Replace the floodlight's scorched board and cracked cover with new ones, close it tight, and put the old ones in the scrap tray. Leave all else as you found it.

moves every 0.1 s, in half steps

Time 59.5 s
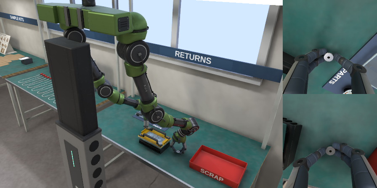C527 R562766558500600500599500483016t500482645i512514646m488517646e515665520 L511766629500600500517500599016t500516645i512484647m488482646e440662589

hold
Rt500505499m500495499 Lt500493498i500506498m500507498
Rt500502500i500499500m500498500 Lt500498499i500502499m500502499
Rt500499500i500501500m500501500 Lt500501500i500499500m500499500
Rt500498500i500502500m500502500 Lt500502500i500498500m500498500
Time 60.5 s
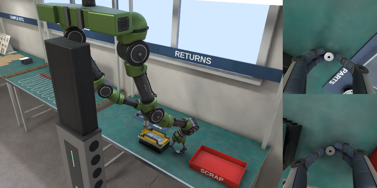C527 R562766558500600500599500483027t500477645i512520646m488522647e515665520 L511766629500600500517500599027t500522645i512479646m488477646e440662589

Rm500502500
R497494499m500501500 L497496499
R497468499m500499500 L500480500
R497434499501502497500i500502500 L500456500t500501500i500499500m500501500
R497392499505506491500 L500428500m500501500
R492364497508512485500t500499500i500502500 L497406499t500501500m500500501
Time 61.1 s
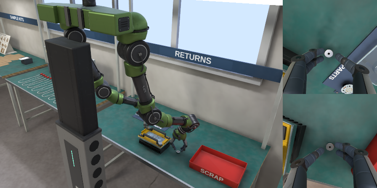C527 R563758558501600501598499482028t500477645i512521646m488523646e509667517 L512761629500600500517500599028t500523645i512478646m488478646e436664587

R479356499508524483500 L495392498t500501500
R462368500507542486500m500501500 L496386495500502500500
R450404501502576495500 L499390485500510500500m500500499
R439440502501606502500 L505400469500522500500m500500499
R430468502502628508500 L507426448500548500500
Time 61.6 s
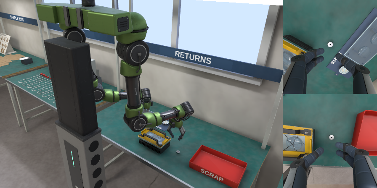C527 R556734558510599501584492447030t500476645i512522646m488523647e490669506 L512739627501600501522499598029t500524645i512477646m488477646e426667584

R421482502502636510500 L509450430498574501500
R419488501504638509500 L510474418501592502500
R419492501506638508500 L512486413500598500500
R428498501508632507500 L511500420500590500500
R439504502509624505500 L511510433499578498500
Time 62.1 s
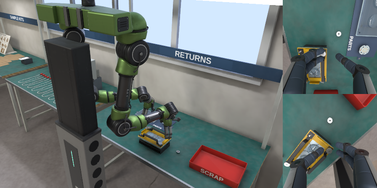C527 R540732558502600496504496400030t500476645i512522646m488523647e471666492 L514732611500600501572500569029t500524645i512477646m488477646e417669580

R453518502508598503500 L507524450500558500500
R462534504507562501500 L507536468
R472540502504530500500 L502536481
R480534500502512499500 L500528491
R489520501 L498516496
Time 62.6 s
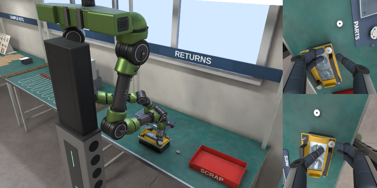C527 R533738559500600500460500409030t500476645i512522646m488523647e467663483 L515738604500600501587500548029t500524645i512477646m488477646e416669580

L499506498499500498500
hold
L497500499
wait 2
R497500499t500501500m500499500
R498504496t500505500i500496500m500495500 L499504498t500496500i500505500m500504500
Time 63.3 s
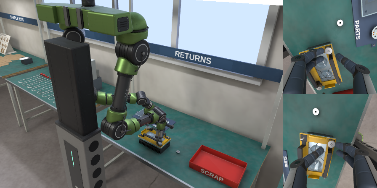C527 R532739559500600500459500409030t500476645i512522646m488523647e467663482 L515739604500600500588500548029t500524645i512477646m488477646e416669580

R498508496500502500500 L498508496
R498510496t500505500i500496500m500495500 L499508498t500496500m500504500
Rt500505500i500496500m500495500 L497506499t500496500i500505500m500504500
R497504499t500505500i500496500m500495500 L497504499t500496500i500505500m500504500
R497504499t500505500i500496500m500495500 L497504499t500496500m500504500
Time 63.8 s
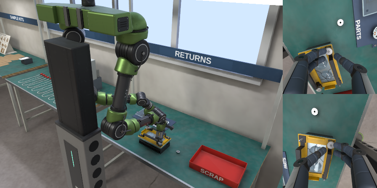C527 R532741558500600500458500409016t500484645i512517646m488516647e467663482 L516741604500600500588500548017t500518645i512484646m488483646e416669580

R497504499t500505500i500496500m500495500 L497504499t500496500i500505500m500504500
R499504498t500505500i500496500m500495500 Lt500496500i500505500m500504500
R499504498t500505500i500496500m500495500 L499504498t500496500i500505500m500504500
Rt500505500i500496500m500495500 L499504498t500496500i500505500m500504500
R497504499t500505500i500496500m500495500 L499504498t500496500i500505500m500504500
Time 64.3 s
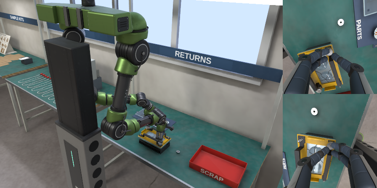C527 R532742558500600500458500409002t500491645i512511646m488509647e467663482 L515742604500600500587500548005t500512645i512491647m488488646e417669580

R498504501t500504500i500496500m500495500 L498504501t500496500i500505500m500504500
R498508501i500495500 L498508501t500496500m500504500
R498512501i500495500 L498512501t500496500m500504500
R497516499t500502499i500499500m500498499 L497516499m500505500
R497518499502494499500t500505498i500498499m500495498 L497518499500494500500t500498499i500503499m500502499
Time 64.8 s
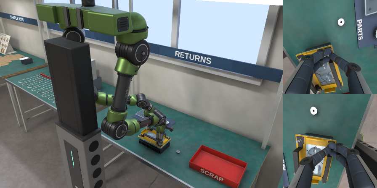C527 R532744558500600500458500409000t500494646i512506647m488505647e468664483 L516744604500600500587500548000t500506645i512495647m488494646e417669580

R496516497500468500500t500508496i500496497m500493497 L497516499500468500500t500494497i500506498m500504498
R496514497500436500500t500508496m500493497 L497514499500436500500t500490495i500509496m500507496
R496516497500408500500t500510495i500494497m500492496 L497516499498408501500
R496518497500382500500t500509496m500493497 L496518500498382501500m500506498
R495518498500362500500 L494518501498362501500
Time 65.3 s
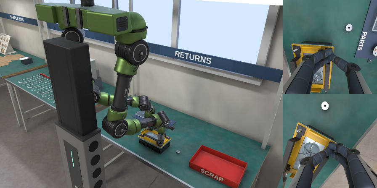C527 R532745559501600500501500400000t500497643i512505645m488502645e469665488 L515745604500600499559500581000t500503643i512499645m488496645e423668580

R494520496498348501500 L494520501501350502500
R496520495499344503500 L494520501501344502500
R497520495499342503500 L495522498501342502500
R499520494498342501500 L495520498501342502500
R498520492500344491500 L496520497499342503500
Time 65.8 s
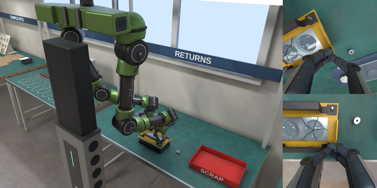C527 R531745558501600501589499454000t500498643i512505645m488502645e481669499 L515745604502600500456501590000t500504643i512499645m488497645e441663581

R498522492505346482500 L496520497499342503500
R499522489508348474500 L498520496497344499500
R499522489508348470500 L498520496496344497500
R502522490502346472500 L498520496496344495500
R506522493497346479500 L500520496496344497500
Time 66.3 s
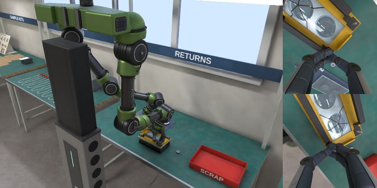C527 R530745557513598513581482556000t500498643i512505645m488502645e482669497 L514745604504600501400504501000t500504643i512499645m488497645e453656587

R510520498484346490500 L503520496495346503500
R512520503475346499500 L505520497494346507500
R512518507466346503500 L506520499494344505500
R513520509465348505500 L506520499495342503500
R511520508472348502500 L504520500497342499500
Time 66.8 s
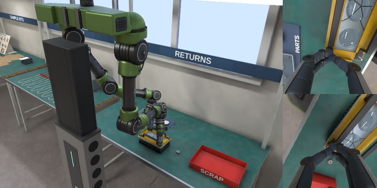C527 R531745557502600507487493599000t500498643i512505645m488502645e486669498 L514745603500600501453501412000t500504643i512499645m488497645e447659592

R509520505482346500500 L505520502497342499500
R509520505493342499500 L505520502500342500500
R506520504497342499500 L504520503500342500500
R507520506499342498500 L504522505500342500500
R505518506501344497500 L503520505499344498500
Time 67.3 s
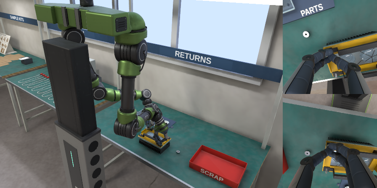C527 R532745557499600500406499533000t500498643i512505645m488502645e482667488 L515745603499600501559501419000t500504643i512499645m488497645e429666587

R503514507501358497500 L501516506499358498500
R501508506502372499500 L500510504499372498500
R501502506500400500500 L500504504499400498500
R500498504502466499500 L499498503499466498500
R500492504501534497500 L496494502499534498500
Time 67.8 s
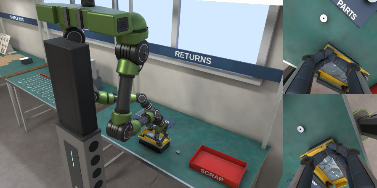C527 R533745558499600500411499454000t500498644i512505645m488502645e474664480 L516745603499600500599501487000t500504643i512498645m488497645e418669581

R498490501502590499500 L496492502500590500500
R500490500500624500500 L497492499500622500500
R501494497499642498500 L500494496499642498500
R501498497499652498500 L498496496499652498500
R500500496497656499500 L498498496497656499500
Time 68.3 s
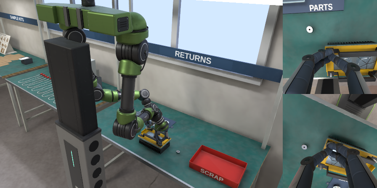C527 R532744558499600501406499533000t500498644i512505645m488503646e481667487 L515744603500600501559501419000t500503644i512498646m488497645e427667586

R498500496498656501500 L497498499498656501500
R496500495503656501500t500506497i500495498m500494497 L496498497498656501500t500494498i500505498m500504498
R493500494513654500500t500499500i500501501m500499500 L495498498498656501500t500500501i500501500m500499500
R491500491523652498500 L495498498500656500500t500501500i500501500
R491500491531650496500m500499500 L493498499502656499500i500500499
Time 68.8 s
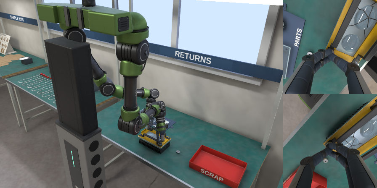C527 R532744557503600507488493599000t500496644i512506646m488503646e485669498 L515744603501600500453501412000t500505645i512497646m488495646e445660591

R492500493530650499500 L493498499504654498500i500501499
R491500495524652504500i500499500 L493498499504654498500
R494498501513654514500 L496498502504652500500t500499500i500501500
R498498505501654522500m500499499 L499498503502652504500
R502498508494652529500 L499500503502654508500
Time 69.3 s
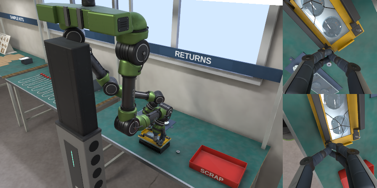C527 R531744557512598513582483555000t500496644i512506646m488503646e482669497 L514744604503600500400503501000t500505644i512497646m488495646e451658587

R503498507489650532500i500499499 L501500502502654508500
R501498506488632530500 L498500501503638505500m500501500
R497498504491588519500 L496498502503592501500
R496498500
L496498500502514499500
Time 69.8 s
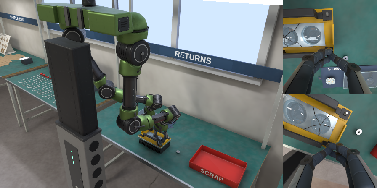C527 R532744558500600500598500479000t500496644i512505646m488504646e483669501 L515744604500600500434500575000t500505644i512497646m488495646e444661582

hold
Rm500499500
hold
Rt500500499m500499500
R497498499500518500500m500500499 L497500499500518500500
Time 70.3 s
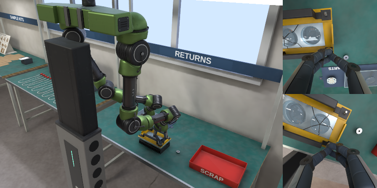C527 R532744558500600500598500478000t500496644i512505646m488504646e483669501 L515744604500600500435500576000t500505644i512497646m488496646e444661582

R498500501500564500500 L497500499500564500500t500498500
R499500503500610500500 L498502501497610499500
R499498503500640500500 L498500501499640498500
R498498501500652500500 L498498501500652500500i500502499
R498498501500656500500 L500498500502656499500
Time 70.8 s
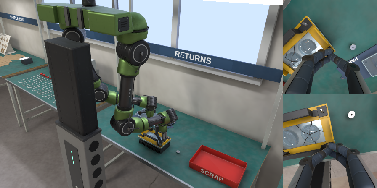C527 R532744558500600499560500420000t500496643i512505646m488504645e475667495 L515744604500600499499501600000t500504645i512497646m488495646e432666580

R500500500502650499500 L500500500501650497500
R501504502501634497500 L502506499501634497500t500499499i500501499
R503508501501620497500 L502508499500618496500
R501510502503584496500 L503510501500584496500
R498510501503520496500 L499512503501520497500t500498499i500503499
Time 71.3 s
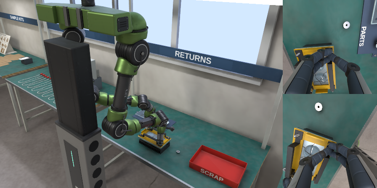C527 R532745558499600499472499404000t500496643i512505645m488504645e468664485 L515745604499600500580501560000t500504644i512496646m488496646e419668580

R498510501502456499500 L498514501501456497500t500497499i500506499m500502499
R497514499500408500500 L496516502500408500500
R496516502500378500500t500504499i500498500m500498500 L496518502498378501500
R496516502500358500500t500508497i500495498m500495498 L497520504498358501500t500496499i500503499m500503499
R496516500501346502500t500509497m500494498 L495520503501346502500t500495498m500504499
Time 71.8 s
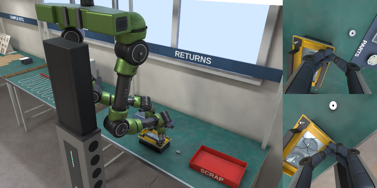C527 R532745558501600499526499403000t500496643i512505645m488503645e471666491 L515745604501600499536501593000t500504644i512499645m488495646e426667580

R497516499499342503500i500494498 L495520503501340502500i500504499
R496516497499340503500 L496520500501340502500t500494497i500504498m500505498
R498516496499340498500t500508497m500493498 L496518500501340502500t500493497i500505498
R497516495502342490500 L496518500499342503500t500492497i500505498m500506498
R497516493507346481500 L496518500499342503500i500505498
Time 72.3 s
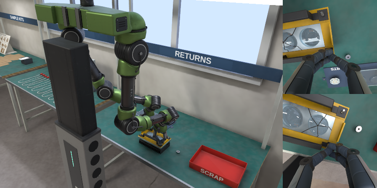C527 R531745558504600502598496481000t500497643i512504645m488502644e483669500 L515745604502600500432502574000t500504643i512499645m488496645e445661582

R496518491508348474500 L496518497497342499500
R498518490507346472500 L496518497499342498500
R501518493500344476500 L496518497497344499500
R505516496492344484500 L499518498496344502500
R508516498480344494500 L501518497495344504500
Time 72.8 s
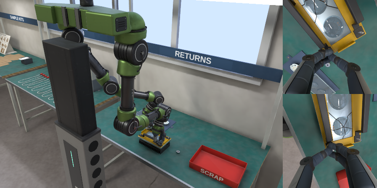C527 R531745557514598515561480576000t500498643i512504645m488502644e482669496 L514745603504600501404504473000t500504643i512499645m488496645e452657589

R510516502472346502500 L504518498494344507500
R511514506463346506500m500494498 L504518498494342505500
R509514505466348507500 L504518500495342504500
R509516505475346503500 L504518500496342502500
R507516501485344501500 L504518500498342501500
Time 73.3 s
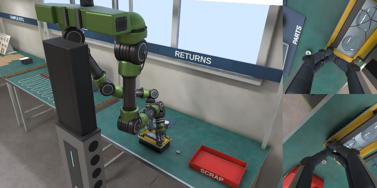C527 R532745557500600503460497592000t500498643i512505644m488501645e486669498 L515745603500600501480501402000t500504643i512499645m488497645e442661591

R507516501493342499500 L503518501498342501500
R507516501496342497500 L504518503498340501500
R505516502499342498500 L504518503498340501500
R506514504499348498500 L502516504498346501500
R504510505499362498500 L502512504499362498500
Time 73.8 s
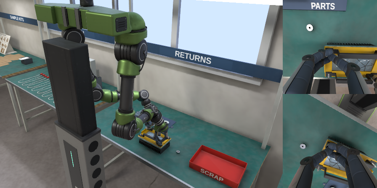C527 R532745557499600501400499505000t500498643i512505645m488501645e479666484 L515745603500600501579501439000t500503643i512499645m488497645e424667584

R503506505499376498500 L500508504499378498500
R504500505499418498500 L500502504499418498500
R504496503499488498500 L499498503498486501500
R503492501499552498500t500506498i500496499m500495499 L500494500498552501500
R499490498500602500500i500496498m500494497 L497492499500600500500
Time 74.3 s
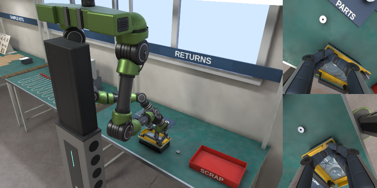C527 R533745558499600500407499464000t500498643i512505645m488502646e475665480 L515745604499600500597500477000t500503644i512498646m488496645e419669582

R501492497500630500500t500507497i500495498m500493497 L498494496500630500500
R500496496502646499500 L498494496499646498500
R498498496499654498500m500494497 L498498496499654498500
R498498496497656499500 L498498496497656499500
R496498497498656501500 L496498497498656501500
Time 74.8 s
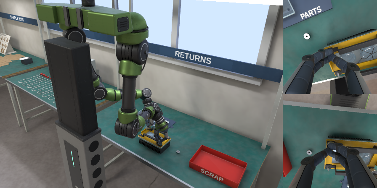C527 R533744558500600501419499559000t500498644i512505645m488502646e483668491 L515744603501600501533501406000t500503644i512498646m488496646e432665588

R494500496505656502500t500500499i500501500m500499500 L495498498498656501500
R492500493518654500500t500499500m500500499 L495498498499656503500t500499500i500502500m500501500
R491500491528652498500m500500499 L495498498501656502500t500500501i500501500m500499500
R491500491531650496500m500500499 L493498499504656498500t500501500i500501500
R490500494527652501500 L493498499505654497500i500500499
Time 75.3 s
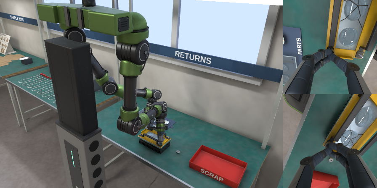C527 R532744557507599512515487598000t500497644i512506646m488504646e484669497 L515744603502600501430502428000t500504645i512497646m488495646e448658591

R492500497521652508500m500499500 L494498501504654498500
R495498503509654515500i500499500 L496498502503652501500t500499499i500501499m500501499
R498498505499652525500t500499500 L499498503501654506500m500501500
R502498508492652530500m500499500 L499500503502654508500i500501500
R503498507489650532500m500499500 L501500502503654505500m500501500
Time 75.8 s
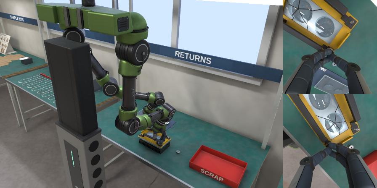C527 R531744557509599508594489531000t500496644i512506646m488503646e483669499 L515744604502600499404502529000t500504644i512497646m488495646e450658585

R503498505490650527500m500501500 L498500501504654503500
R499498503495652518500 L498498501503656501500
R496498502499654507500 L496498500502656499500
R496498500501656502500 L496498502502656499500
R498498501500656500500 L497498499502656499500
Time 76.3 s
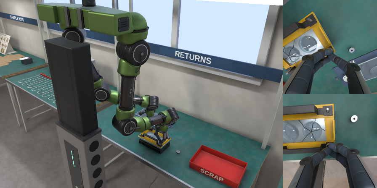C527 R532744558500600499572500430000t500496644i512505646m488504646e477668496 L515744604500600499484501599000t500504644i512497646m488495646e435665580

R500500500502656499500 L500498500502656499500
R500502500501646497500 L500502500501646497500
R500508500501630497500 L500508500499632498500
R500510500501616497500 L500512500498616496500
R500508500503584496500 L502510499500586496500
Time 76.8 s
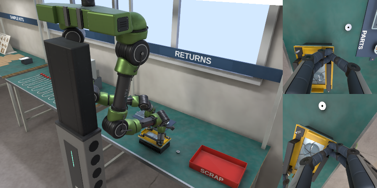C527 R532745558499600499479499402000t500496644i512505646m488504646e468664486 L515745604498600500575501566000t500504644i512497646m488496646e420668580

R501504502503548496500 Lm500501500
Rt500502499i500498500m500498500 Lt500495498i500505498m500504498
R500504500t500507497i500495498m500494498 Lt500492496i500508497m500507497
Rt500503499i500499499m500497499 L501506502t500491496
Rm500497499 L501506502498500501500t500492497
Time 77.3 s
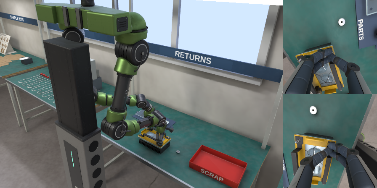C527 R532745558500600501458501409000t500498643i512505645m488504646e468664483 L515745604500600501588499548000t500503643i512497646m488496645e417669580

hold
Rt500503499 Lt500494497i500506498m500505498
Rt500501500i500500501m500498500 Lt500501500i500501500m500501500
R500504500497490499500 L500506500498490501500m500500501
R500508500497460499500t500500501 L498510501498460501500t500501500m500499500
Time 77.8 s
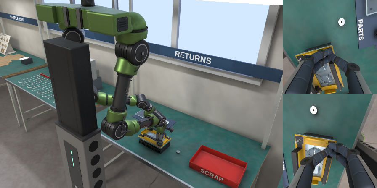C527 R532745558500600500460500408000t500497644i512506646m488504646e468664483 L515745604500600500587500550000t500504644i512496646m488496646e418669580

R498512501497428499500t500501500 L498514501498428501500t500499500m500501500
R498514501500400500500i500499500 L496516502500400500500t500495498i500504499m500504499
R497516499500376500500t500504498i500497499m500496499 L496518502500376500500t500492496i500507497m500507497
R497518499501358502500t500505497i500496498m500495498 L496520502500358500500t500491496
R497518499500346500500t500507497i500495498m500494498 L496518502500346500500t500492497i500508498m500506498
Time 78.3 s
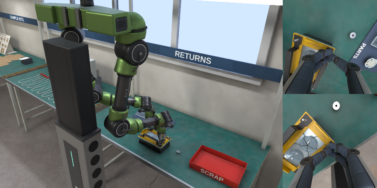C527 R532745558501600500534499406000t500497644i512505645m488502645e470666491 L515745604501600500528500596000t500503643i512498645m488496645e426667580

R497518499499342503500 L496518502501342502500t500497500i500504500m500503500
R499516498499340503500t500508497i500495498m500494498 L496518502499340503500m500502500
R499516498500340500500i500494498 L498518501499340503500
R498516496502342490500 L497518499499340503500
R497516493506346480500 L497518499499340503500
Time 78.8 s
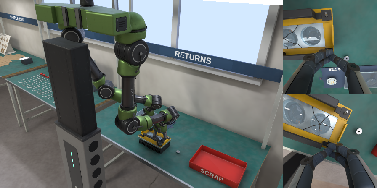C527 R531745558504600502599496489000t500498643i512505645m488501645e483669500 L514745604501600500426501568000t500504644i512500645m488496645e445661582

R497518493509346472500 L497518499499342498500
R498518492508346470500 L497518499498342496500
R501518493501344475500 L497518499498344496500
R505518496492344484500 L499520498496344502500
R508516498481342493500 L502520499495344504500
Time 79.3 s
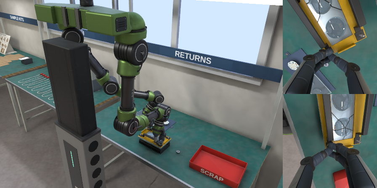C527 R531745556513598516555480581000t500499643i512505645m488502645e482669496 L514745603504600501406504465000t500504644i512500645m488496646e452657589

R511516504471344500500 L502520499494344507500
R510516506465346505500 L502520499494342507500
R510516506463348506500 L503520501495342504500
R507516506472346502500 L503520501496340502500
R505516502484344499500 L503520501498340501500
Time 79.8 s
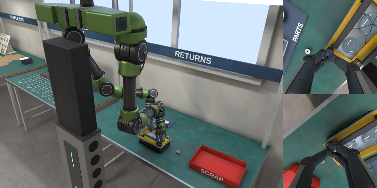C527 R532745557500600502453498588000t500499643i512505645m488501645e486669498 L515745603501600501489501401000t500504644i512500645m488496645e443661591

R505516502493342499500 L503520501498340501500
R505516502497340499500 L503520501498342501500
R505516502497340499500 L502520504498342501500
R504514503499346498500 L502518504497346499500
R504510503499360498500 L500514504497360499500
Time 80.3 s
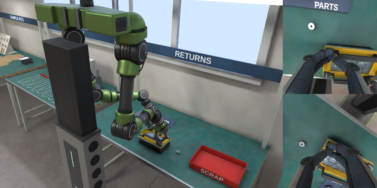C527 R532745557499600501400499497000t500499643i512505645m488501645e480666484 L515745603500600501584501446000t500503644i512499646m488496646e424667585

R502506504499374498500 L500510504497374499500
R502502504499412498500 L499504503497412499500
R504496503499480498500 L499500503500480500500
R503492501499546498500 L498496501500546500500t500499499i500500499m500501499
R502490499499596498500 L497494499498596501500t500498499i500500499
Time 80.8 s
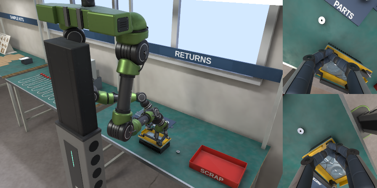C527 R532744558499600500405499469000t500498644i512505645m488502646e475665480 L515744604500600501596501471000t500504644i512498646m488496646e418669582

R501492497499626498500i500495498 L498494496498626501500t500497499i500501499m500502499
R501496497499644498500t500506497 L498494496497644499500t500494497i500505497m500505498
R498498496499654498500 L497496495499654498500t500493497i500506497m500506498
R498498496499656498500 L498498496497656499500
R496498497497658499500 L496498497498656501500t500492496i500507497m500507497
